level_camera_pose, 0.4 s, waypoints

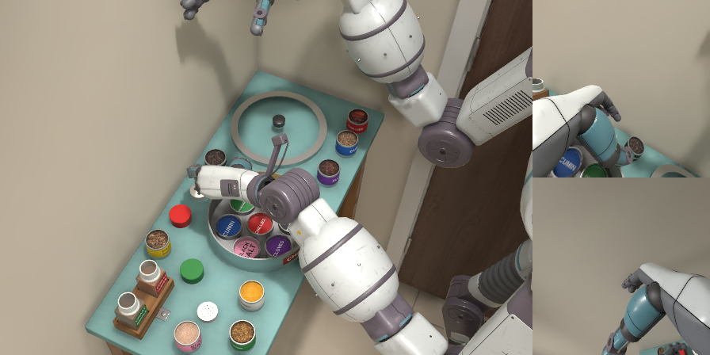R -74 781 901, -52 9 -85, -84 12 53, 119, tips 21 -14 152, 30 130 154, 6 130 155. L -103 1139 844, -14 63 76, 98 -1 19, 41, tips 22 -16 153, 21 -100 154, 8 -55 93. Camera 1248, 0 81 58, 100 0 0
R482695475448509415416512553119t500500500i500500500m500500500 L474785461486563576598499519041t500500500i500500500m500500500

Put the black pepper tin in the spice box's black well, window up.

L474791471489566574599500515041m501500500
